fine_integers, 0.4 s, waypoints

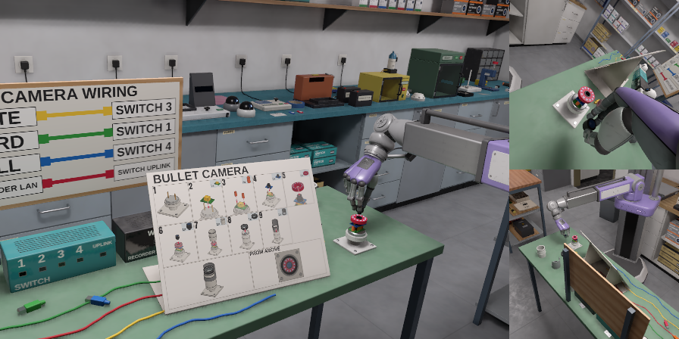R 642 -282 87, 0 -1 -100, 24 97 -1, 14, tips 15 33 122, 24 63 123, 6 61 123, -8 28 64, -17 31 57. Base. Camera 300 890 604, 47 -81 -35, -85 -53 8
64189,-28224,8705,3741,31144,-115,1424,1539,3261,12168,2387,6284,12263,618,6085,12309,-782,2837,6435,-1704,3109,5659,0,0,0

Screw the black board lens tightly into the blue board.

62233,-22197,11734,-2611,31290,-47,36,1634,4428,11784,2287,5680,12162,542,5382,12007,-795,2820,6376,-1661,3113,5724,-2,-2,-2
